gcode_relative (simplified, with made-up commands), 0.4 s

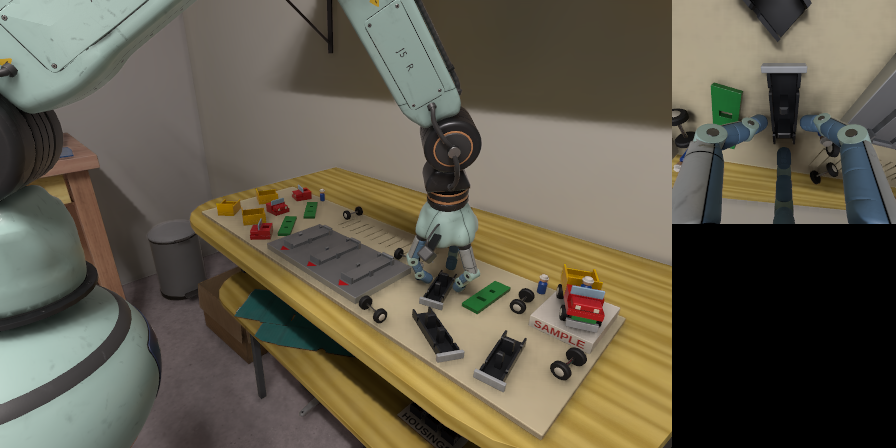R 509 -200 32, 22 6 -97, 21 97 11, 43, tips 0 -30 147, 25 15 147, -26 15 147. Base. Camera -1 -508 384, 59 69 -41, 75 -66 -2

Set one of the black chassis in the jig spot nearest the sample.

G91 G1 X-0.1 Y0.0 Z-3.9 A0.0 B0.0 C0.0 S36.2
M100 (thumb) 0.0 6.2 -0.1
M100 (index) -5.4 -3.1 -0.3
M100 (middle) 4.6 -3.4 -0.1
